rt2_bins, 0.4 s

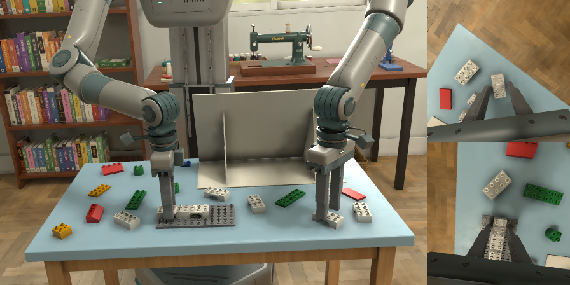R 572 46 27, -1 0 -100, -99 -15 1, 41. L 555 428 36, 0 0 -100, 82 -58 0, 46. Base. Camera 1476 335 557, -92 -17 -36, -17 98 -5

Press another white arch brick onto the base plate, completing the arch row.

0 123 124 144 128 128 128 173 128 128 123 128 128 128 163 128 128 128
